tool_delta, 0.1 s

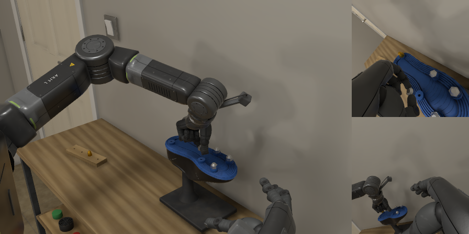R 83 429 560, -44 22 87, 84 -25 48, 96, tips 15 -12 123, 21 106 124, 4 106 125, -13 107 122, -28 104 102. L 33 553 953, 0 100 0, 29 0 -96, 4, tips 18 -33 106, 18 -59 108, 7 -45 63, -10 -43 56, -22 -42 51. Base. Camera 785, -2 43 90, 100 6 0

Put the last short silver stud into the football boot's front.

R500500500500500500500 L500500500500500500496t500495498i501507496m500500500r500501500l501500501 B500500500
